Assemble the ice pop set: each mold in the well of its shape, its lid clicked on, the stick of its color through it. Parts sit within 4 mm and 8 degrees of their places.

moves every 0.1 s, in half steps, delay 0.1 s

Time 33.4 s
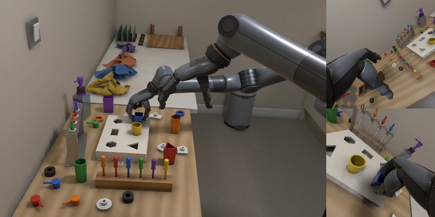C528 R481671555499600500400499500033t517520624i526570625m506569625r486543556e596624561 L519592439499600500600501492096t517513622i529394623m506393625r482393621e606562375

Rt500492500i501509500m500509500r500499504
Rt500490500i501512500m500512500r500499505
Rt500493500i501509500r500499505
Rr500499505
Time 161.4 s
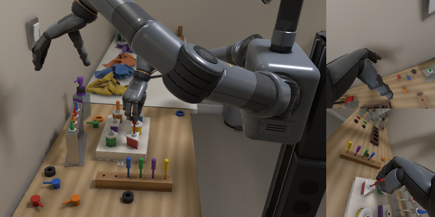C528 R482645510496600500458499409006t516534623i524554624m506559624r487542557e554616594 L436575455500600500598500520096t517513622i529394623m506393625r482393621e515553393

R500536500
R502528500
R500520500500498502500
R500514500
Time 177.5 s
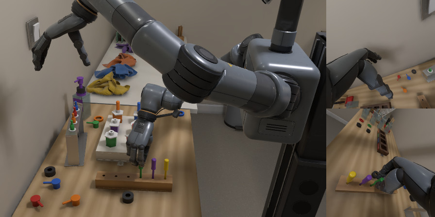C528 R490661466500600500459500409007t517534623i524558624m506557624r487540562e541631566 L436575455500600500598500520096t517513622i529394623m506393625r482393621e515553393

R500470500
R498446500i499493498r500501497
R498428504
R486426520
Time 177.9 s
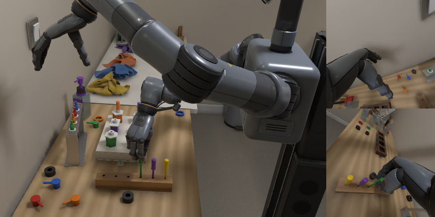C528 R490651466500600500459500409007t517534623i524558625m506557624r487541558e538627566 L436575455500600500598500520096t517513622i529394623m506393625r482393621e515553393

R467442549r500501499
R451458571
R443466581
R442470583r500501499
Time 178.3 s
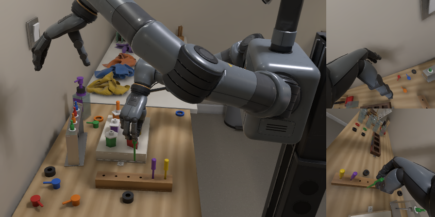C528 R482641477500600500459500409007t517534623i524558625m506557624r487542557e537623570 L436575455500600500598500520096t517513622i529394623m506393625r482393621e515553393

R444472583
R444472583
R442472583
R443476581
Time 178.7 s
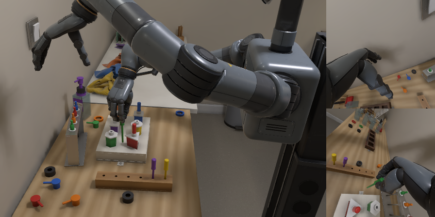C528 R468634498500600500459499409007t517534623i524558625m506557624r486543556e538616579 L436575455500600500598500520096t517513622i529394623m506393625r482393621e515553393

R449480573
R461490557
R477502534
R488510518
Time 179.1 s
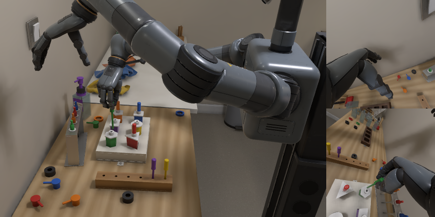C528 R460632510500600499459499409007t517534623i524558625m506557624r486543556e537612581 L436575455500600500598500520096t517513622i529394623m506393625r482393621e515553393

hold
hold
hold
R502502500500500502500
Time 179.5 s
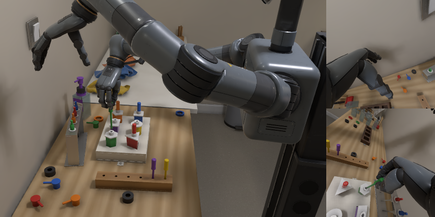C528 R459633511500600500459500409007t517534623i524558625m506557624r486543556e537612581 L436575455500600500598500520096t517513622i529394623m506393625r482393621e515553393

R502506500498500504500
R504510500496500506500
R504512500
R502512500498500502500
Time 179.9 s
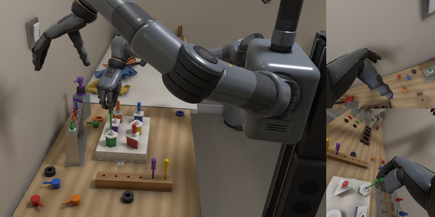C528 R459635511497600498459497409007t517534623i524558625m506557624r486543556e539614582 L436575455500600500598500520096t517513622i529394623m506393625r482393621e515553393

R500512500
R502512500
R502510500
R500510500
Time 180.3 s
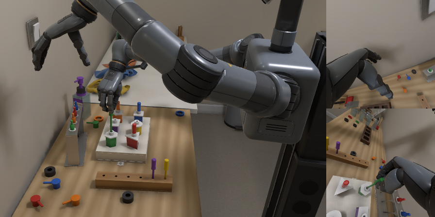C528 R460637511496600497459496409007t517534623i524558625m506557624r486543556e540615582 L436575455500600500598500520096t517513622i529394623m506393625r482393621e515553393

hold
R500502500
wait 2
R500510500
R500522500
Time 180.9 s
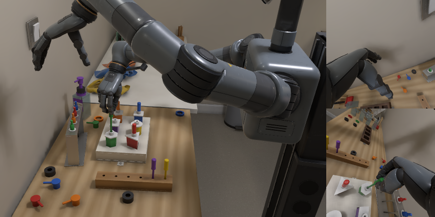C528 R459638511496600497459496409007t517534623i524558625m506557624r486543556e541616582 L436575455500600500598500520096t517513622i529394623m506393625r482393621e515553393

R502536500
R502542500
R500546500
R500544500
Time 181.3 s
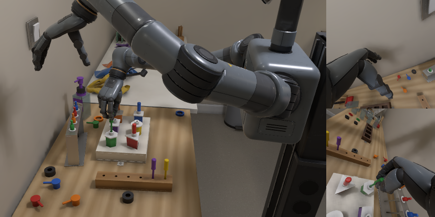C528 R459645511496600497459496409007t517534623i524558625m506557624r486543556e542619581 L436575455500600500598500520096t517513622i529394623m506393625r482393621e515553393

R502540500
R500528500500500502500
R500520500
R500512500
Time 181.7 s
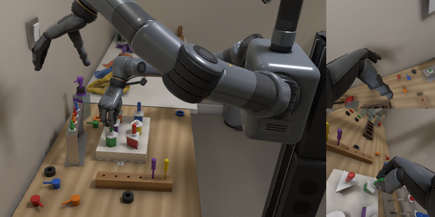C528 R459653511496600498459496409007t517534623i524558625m506557624r486543556e544622581 L436575455500600500598500520096t517513622i529394623m506393625r482393621e515553393

R502506500
hold
hold
R500502500
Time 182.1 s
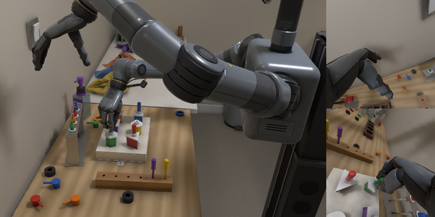C528 R459655511495600497459496409007t517534623i524558625m506557624r486543556e544622581 L436575455500600500598500520096t517513622i529394623m506393625r482393621e515553393

Rt501509498i500495499m500495498
Rt500503499i500498499m500498499
Rt500499500i500501500m500501500
Rt500499500
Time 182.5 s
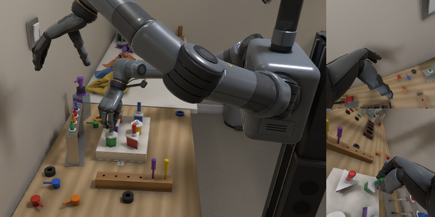C528 R459655511495600497459496409007t517534623i524558625m506557624r486543556e544622581 L437575455500600500598500520096t517513622i529394623m506393625r482393621e515553393

Rt500498500i500502500m500502500
Rt500498500i500503500m500503500
Rt500494500i501508500m500508500r500499502
Rt500492500i501509500m500510500r500499505
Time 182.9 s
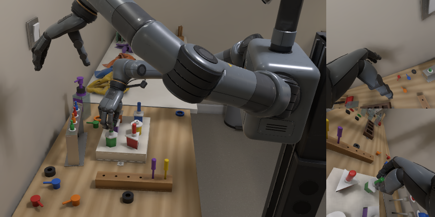C528 R459655511496600498459496409016t516530623i525562625m506562624r486542557e544622581 L436575455500600500598500520096t517513622i529394623m506393625r482393621e515553393

Rt500494500r500498506
Rr500498506
Rm500501500r500499505
hold
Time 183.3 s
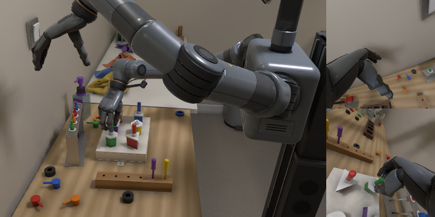C528 R459655511496600498459496409029t516524623i526569625m506570624r487540564e544622581 L436575455500600500598500520096t517513622i529394623m506393625r482393621e515553393

R500496500r500500502
R500478500
R502458498
R510444490500496498500
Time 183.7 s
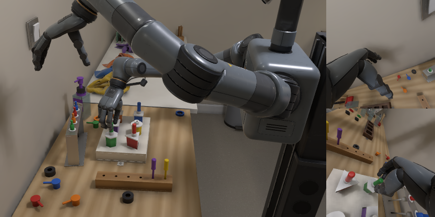C528 R460651511495600498459496409029t516524623i526569625m506570624r487540566e544621581 L436575455500600500598500520096t517513622i529394623m506393625r482393621e515553393

R520446478500494498500
R541464453502492498500
R561490433502490498500
R571502421500488498500
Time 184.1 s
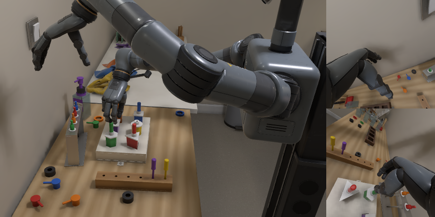C528 R466643504497600498463497407029t516524623i526569625m506570624r487540566e542619581 L436575455500600500598500520096t517513622i529394623m506393625r482393621e515553393

R575508419500488498500
R575510419502488498500
R575510419502486498500
R573510421500486498500
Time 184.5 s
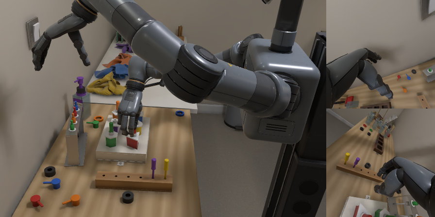C528 R484645484498600499473499404029t516524623i526569625m506570624r487540566e541623576 L436575455500600500598500520096t517513622i529394623m506393625r482393621e515553393

R573512421500488498500
R567514427500490498500
R557518437500490498500
R535524459500492498500
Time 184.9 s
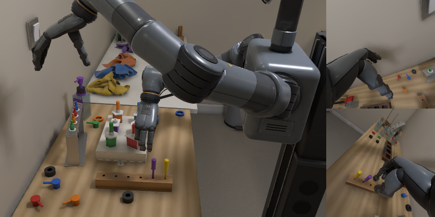C528 R497648470499600500480499402029t516524623i526569625m506570624r487540566e540626571 L436575455500600500598500520096t517513622i529394623m506393625r482393621e515553393

R518528482500494498500
R506518496
R502508500
R500500500
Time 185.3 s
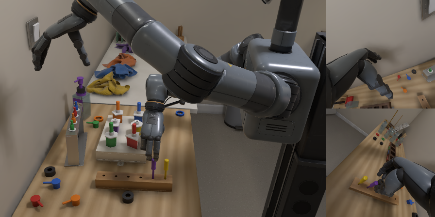C528 R501652466501600500484500401029t516524623i526569625m506570624r487540566e540629567 L436575455500600500598500520096t517513622i529394623m506393625r482393621e515553393

hold
hold
hold
R500510502500500502500t500504500i500495500m500495500
R500522502
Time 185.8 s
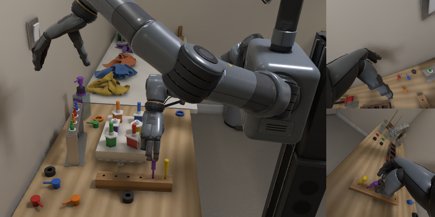C528 R501653466500600500484500401027t516525623i525568625m506569624r487540566e540629568 L436575455500600500598500520096t517513622i529394623m506393625r482393621e515553393

R500530500t500504500i499495500m500495500
R500534500t500504500i499494500m500495500
R502530500m500495500
R500522500t500503500i499494500m500495500
